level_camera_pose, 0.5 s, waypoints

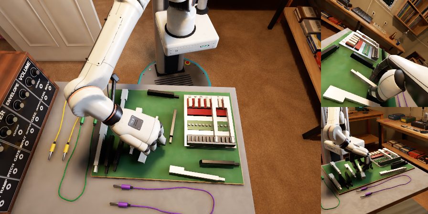R -61 646 224, 3 100 -1, 96 -3 -29, 20, tips 21 46 177, 34 87 178, 9 87 178, -14 57 94, -30 55 84. Camera 1545, -2 88 48, 100 3 0
R485662306503600499596497471020t500500500i500500500m500500500r500500500l500500500

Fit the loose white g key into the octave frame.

R485662306503600498596497471013t500504500i500496500m500495500
